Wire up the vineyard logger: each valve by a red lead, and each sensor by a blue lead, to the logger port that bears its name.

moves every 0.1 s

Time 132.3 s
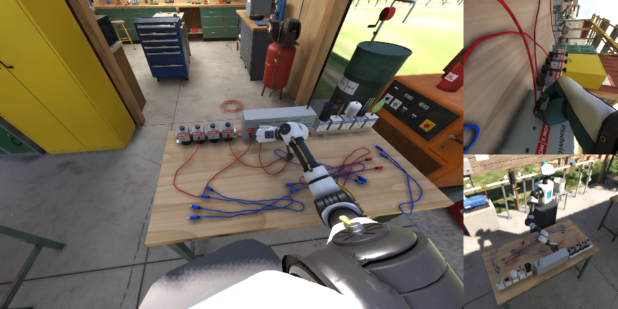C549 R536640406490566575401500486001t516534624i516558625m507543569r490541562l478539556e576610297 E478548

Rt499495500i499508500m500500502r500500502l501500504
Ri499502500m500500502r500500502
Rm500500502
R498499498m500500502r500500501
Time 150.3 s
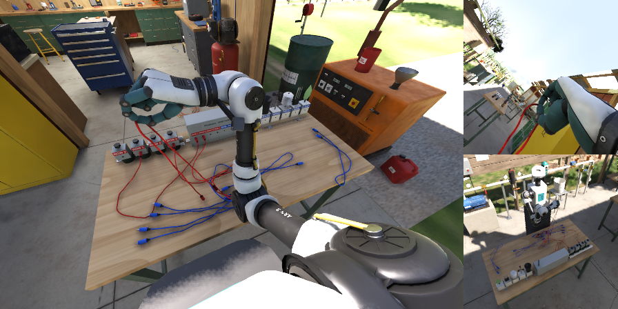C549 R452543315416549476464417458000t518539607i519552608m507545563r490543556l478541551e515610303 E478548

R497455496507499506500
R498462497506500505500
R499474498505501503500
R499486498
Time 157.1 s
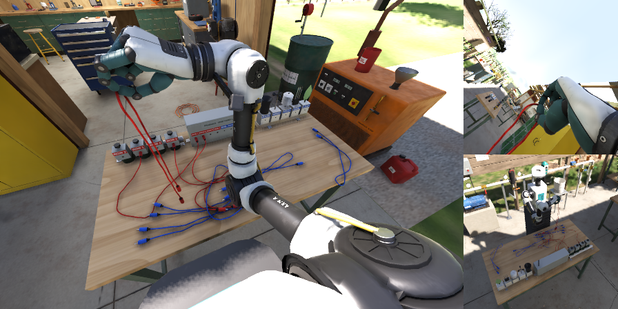C549 R452530314413545480469418451000t518539607i519552608m507545563r490543556l478541551e511601310 E478548

hold
hold
hold
hold
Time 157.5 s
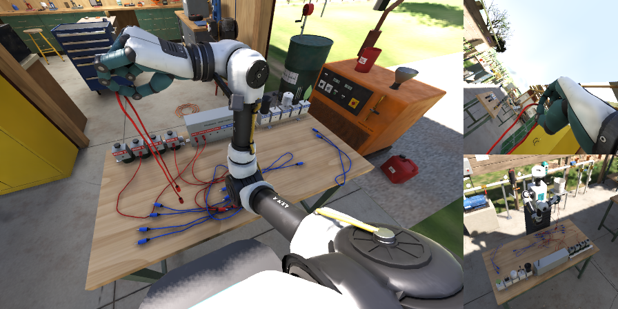C549 R452530314413545480469418451000t518539607i519552608m507545563r490543556l478541551e511601310 E478548

hold
hold
B500502502
B499510509
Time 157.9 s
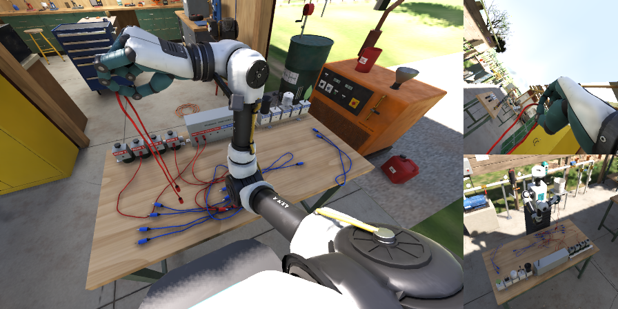C549 R452530314413545480469418451000t518539607i519552608m507545563r490543556l478541551e511601310 E478548

B497523521
B495535534
B493546544
B492552549
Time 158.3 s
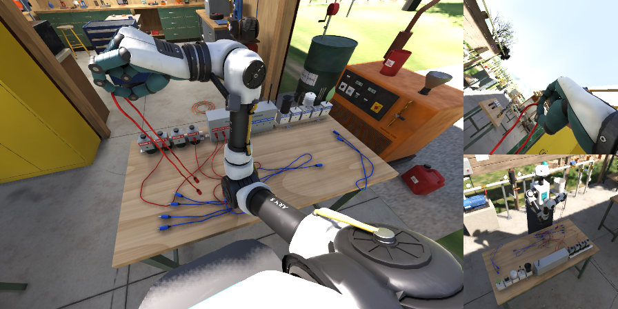C549 R450530313413545480469418451000t518539607i519552608m507545563r490543556l478541551e511600309 E478548

R499499497 B492554550
B492550548
B494542540
B495533532
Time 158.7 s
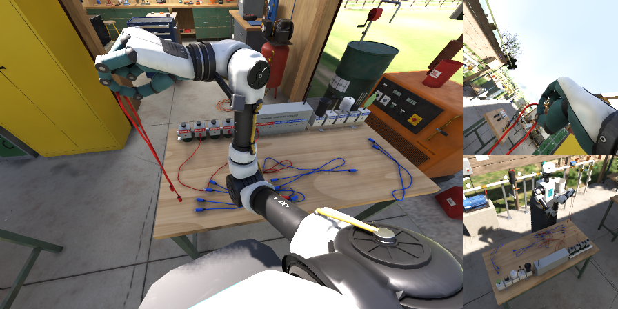C549 R452531314413546480468419451000t518539607i519552608m507545563r490543556l478541551e515601312 E478548

B497519519
hold
hold
hold
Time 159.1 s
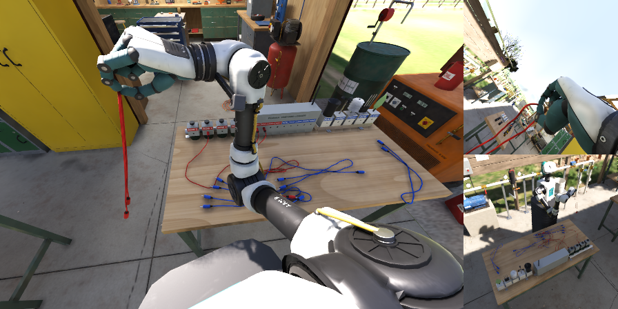C549 R452531314413545480469418451000t518539607i519552608m507545563r490543556l478541551e512601311 E478548

hold
hold
hold
hold
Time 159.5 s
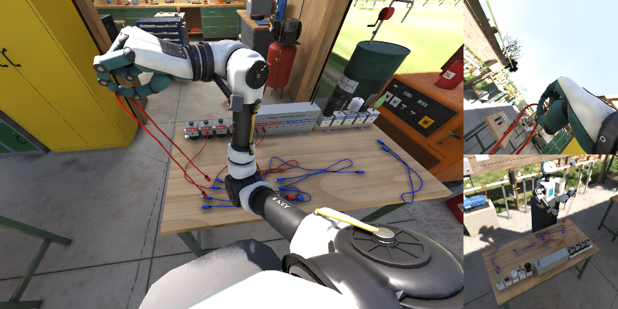C549 R452531314413545480469418451000t518539607i519552608m507545563r490543556l478541551e510601310 E478548

hold
hold
hold
hold
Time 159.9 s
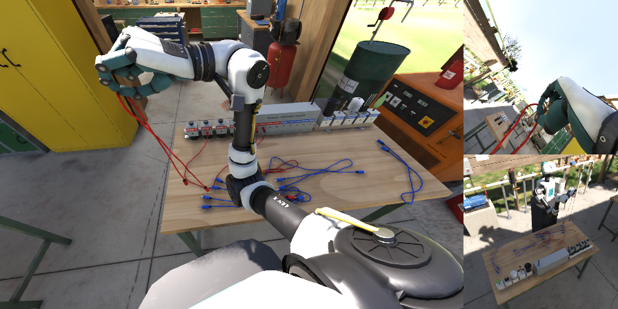C549 R452531314413545480469418451000t518539607i519552608m507545563r490543556l478541551e511601310 E478548

hold
hold
hold
hold
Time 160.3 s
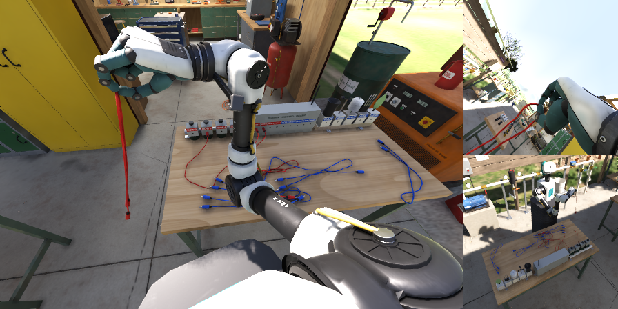C549 R452530314413545480469418451000t518539607i519552608m507545563r490543556l478541551e511601310 E478548

hold
hold
hold
hold
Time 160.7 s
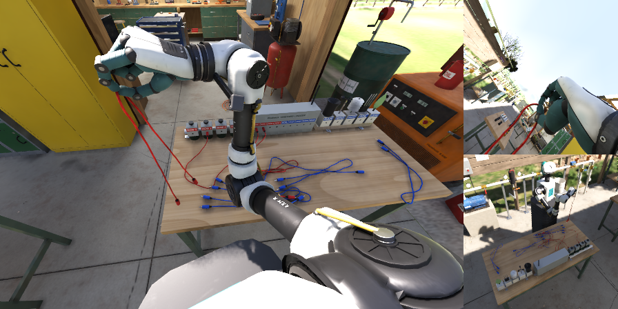C549 R452531314413545480469418451000t518539607i519552608m507545563r490543556l478541551e511601310 E478548

hold
hold
hold
R501499508503504499500
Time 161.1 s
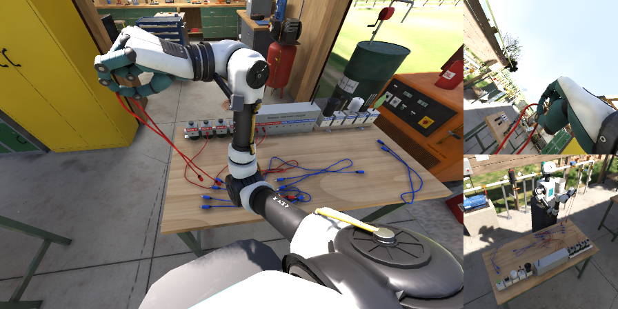C549 R452531314413545480469418451000t518539607i519552608m507545563r490543556l478541551e511601310 E478548

R503500519506509498500
R506500533509514497500
R508501541510517497500
R510501548510518497500
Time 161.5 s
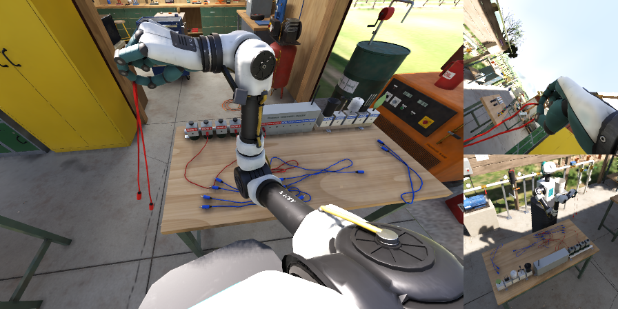C549 R454531328413549501457425449000t518539607i519552608m507545563r490543556l478541551e517598315 E478548

R510502550510519498500
R510502551508519498500
R510502552507518499500
R510502553505517499500
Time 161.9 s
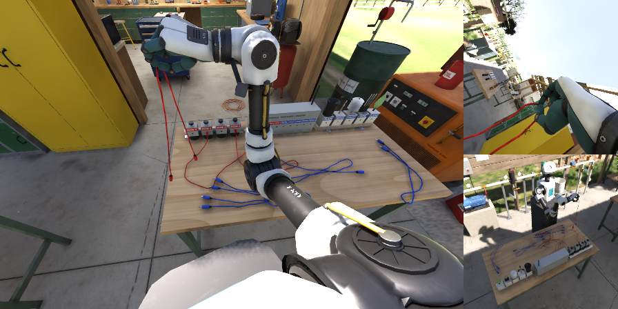C549 R458533350417550526444431454000t518539607i519552608m507545563r490543556l478541551e524596319 E478548

R510502553504517499500
R510502553503517499500
R510502553502516500500
R510502553500516500500
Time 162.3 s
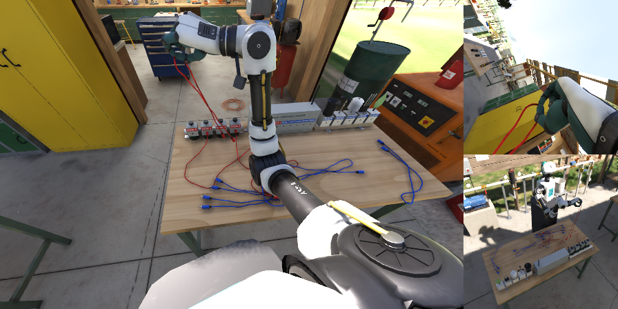C549 R462534372425549545435433465000t518539607i519552608m507545563r490543556l478541551e527593322 E478548

R511502554499515500500
R512503553498515500500
R514507549499514500500
R520517526501512497500
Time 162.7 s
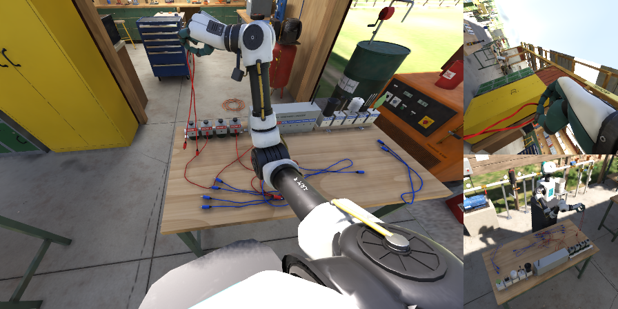C549 R468537392435551557429433479000t518539607i519552608m507545563r490543556l478541551e529589324 E478548

R527527501503509493500
R531534478505506490500
R531535468505504488500
R529536464505502487500
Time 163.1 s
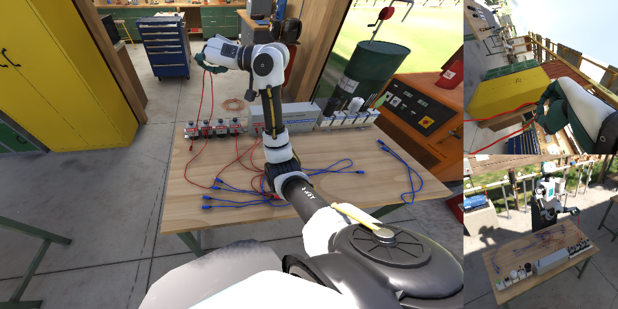C549 R480550386447555565420444481000t518539607i519552608m507545563r490543556l478541551e539599319 E478548

R527535465503502486500
R527536466501501485500
R527536467499501484500
R527536468495500483500
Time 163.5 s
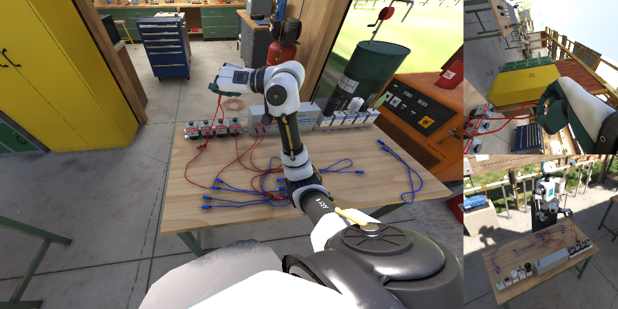C549 R492565374460563567410461482000t518539607i519552608m507545563r490543556l478541551e555607311 E478548

R527535469491500483500
R527534472487501484500
R527536476483502485500
R527537480479504487500
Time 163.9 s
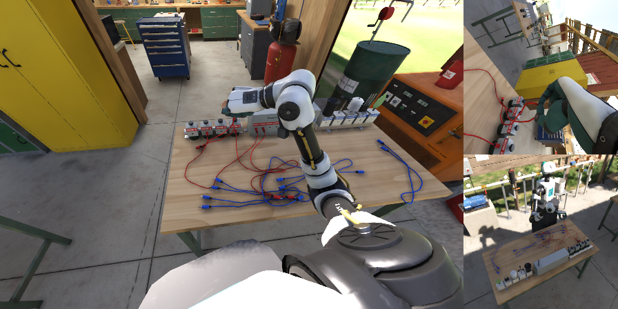C549 R503580364476580554403478489000t518539607i519552608m507545563r490543556l478541551e572605306 E478548

R527537484476506489500
R527536488475509491500
R528537492474511492500
R529537496475514493500
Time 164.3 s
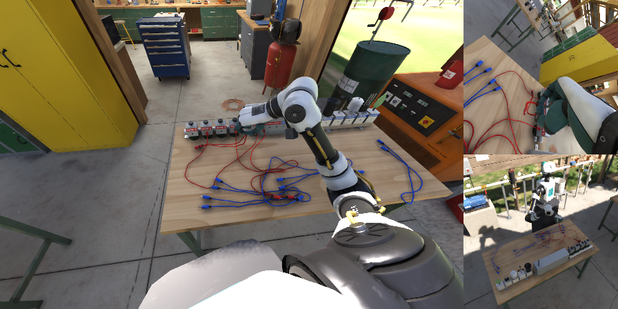C549 R515595359491596527401489507000t518539607i519552608m507545563r490543556l478541551e584601302 E478548

R529536498476517494500
R529537502478519494500
R529537505480521495500
R529539509481522496500
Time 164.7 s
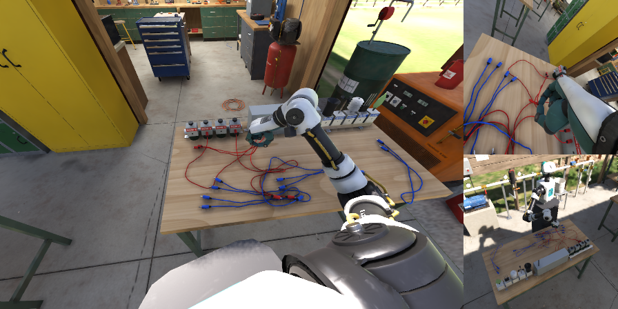C549 R527610359502600499406502533000t518539607i519552608m507545563r490543556l478541551e590600298 E478548

R530540513483522497500
R529541517486521498500
R528541519489521499500
R527542522492520500500
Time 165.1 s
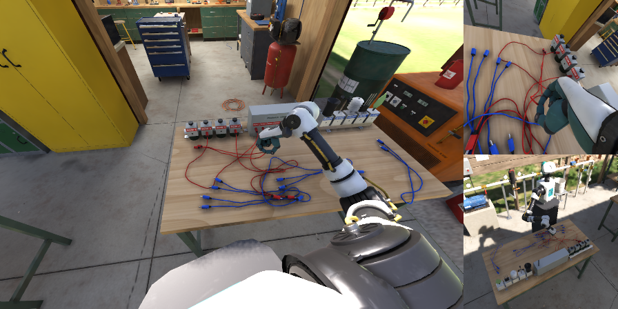C549 R538626365500598480419512557000t518539607i519552608m507545563r490543556l478541551e591601295 E478548

R527543523495518500500
R526543525497516500500
R526542526500515500500
R526539528502513499500
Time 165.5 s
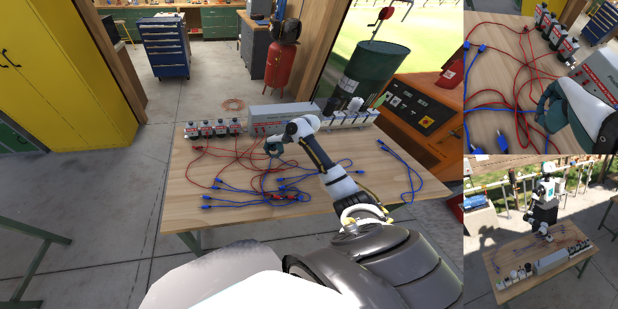C549 R548643375495597476433514573000t518539607i519552608m507545563r490543556l478541551e587605293 E478548

R525535528504511498500
R522528525505509498500
R517520520505507498500
R511509512
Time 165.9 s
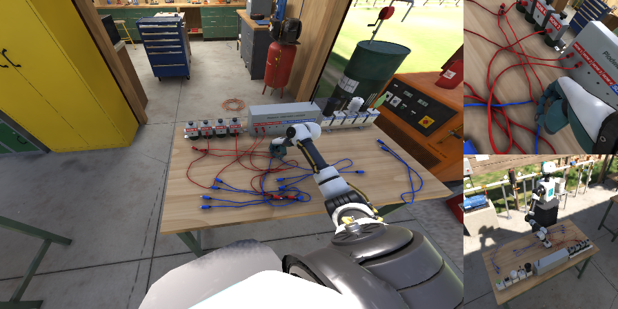C549 R556654384494598481442512580000t518539607i519552608m507545563r490543556l478541551e583608295 E478548

hold
hold
hold
hold
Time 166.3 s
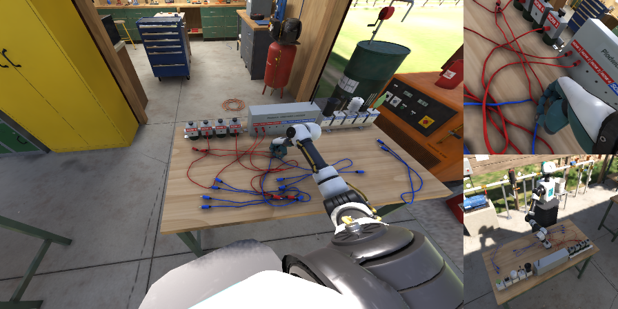C549 R557654385495598482442512581000t518539607i519552608m507545563r490543556l478541551e582608296 E478548

hold
hold
R499498500
R499497500
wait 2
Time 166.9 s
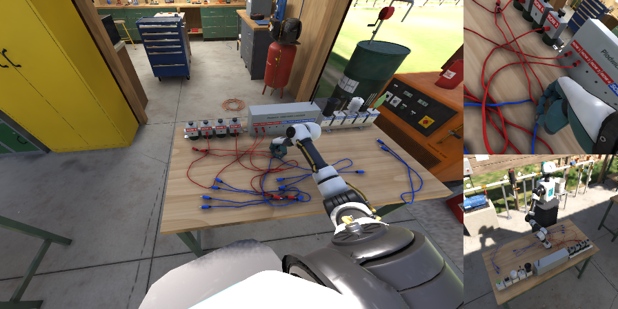C549 R557654385495598482442512581000t518539607i519552608m507545563r490543556l478541551e582608296 E478548

hold
Ri502493496
R499497499t501504496i501498497m500500502r500499502l500500501
R499490499t500496498i499506499m500498507r500498504l501498503
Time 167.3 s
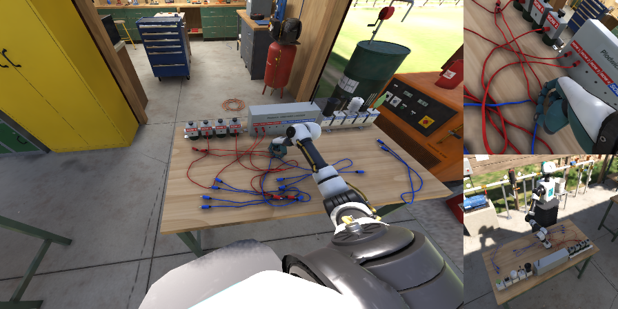C549 R557654385495598482442512581000t519539607i521552608m507545564r490542557l478541552e582608296 E478548

R500480500t498491500i496512500m500499507r500499506l501498507
R500469501t499490501i497512501m500500506r500499504
R501464502m499500506
R500473502t500498500r500500502l500500502
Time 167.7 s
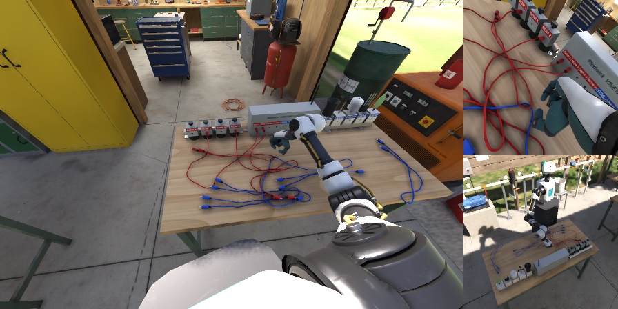C549 R557643386495598482442512581010t517529607i518565608m506544573r490541562l479539558e585605297 E478548

R500486500r500500502
Rm500500501r500500502
Ri500499500r500500502
hold
Rr500499501
R499497499
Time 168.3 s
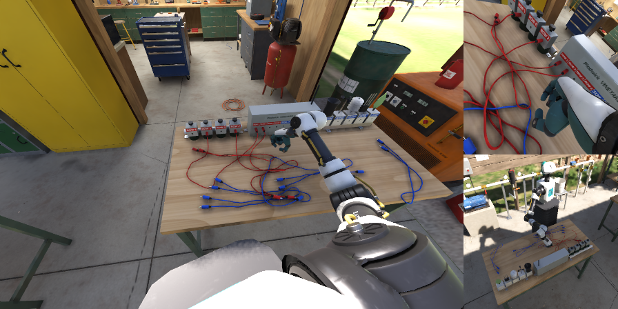C549 R557642386495598482442512581009t518529606i518565608m506543574r490541566l478539559e585603298 E478548

R499487499
R499476499
R499478499
R499488499
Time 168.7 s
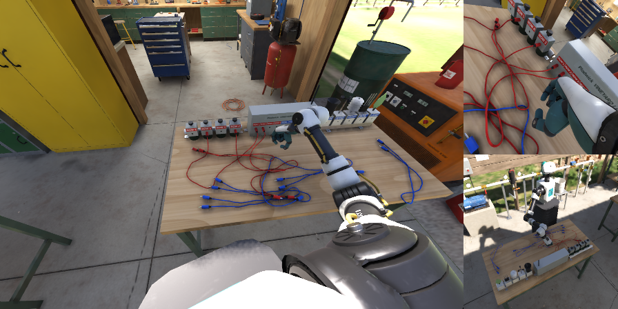C549 R557636386495598482442512581009t518529606i518565608m506543574r490540566l478539559e587601299 E478548

hold
hold
hold
B503497500
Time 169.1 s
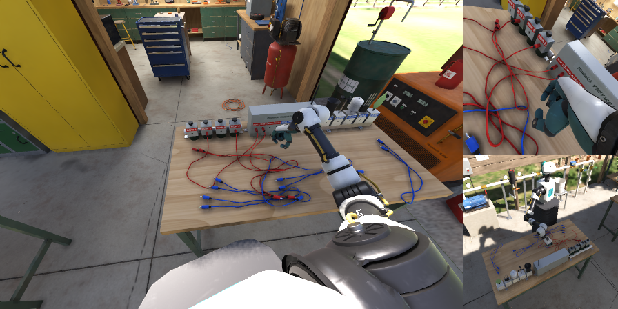C549 R557636386495598482442512581009t518529606i518565608m506543574r490540566l478539559e587601299 E478548

B510487501
B520474502
B528464503
B530463503
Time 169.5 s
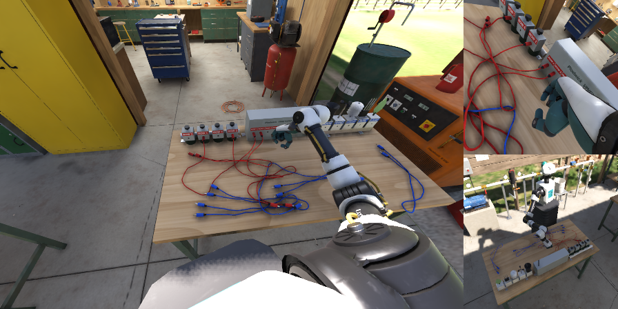C548 R558635387495598482442511581009t518529606i518565608m506543574r490540566l478539559e586601298 E478548

B526468502
B515481501
hold
hold
